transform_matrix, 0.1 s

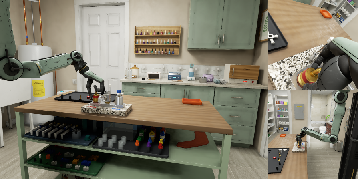R 519 -177 916, 1 0 -100, 60 -80 0, 25, tips 20 26 148, 20 88 150, 8 52 89, -13 48 79. Base. Camera -400 -786 1143, 92 35 -17, 36 -93 2
matrix: 0.799 0.602 0.006 0.519 0.602 -0.799 0.002 -0.177 0.006 0.002 -1.000 0.916; gripper: 0.025; thumb: 0.020 0.026 0.148; index: 0.020 0.088 0.150; middle: 0.008 0.052 0.089; ring: -0.013 0.048 0.079
base: 0.000 0.000 0.000

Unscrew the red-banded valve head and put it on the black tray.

matrix: 0.798 0.603 0.005 0.519 0.603 -0.798 0.002 -0.177 0.006 0.002 -1.000 0.916; gripper: 0.019; thumb: 0.020 0.030 0.148; index: 0.021 0.082 0.150; middle: 0.008 0.052 0.090
